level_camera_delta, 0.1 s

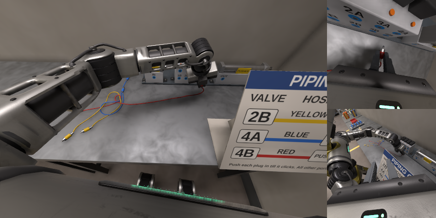R 362 0 92, -78 47 42, 47 0 88, 28. L 183 351 409, 33 89 33, 94 -34 -4, 12. Base. Head 8 53. Camera 402, 0 80 60, 100 0 0

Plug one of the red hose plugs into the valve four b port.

R500500500 L500502511500499499488 B500500500
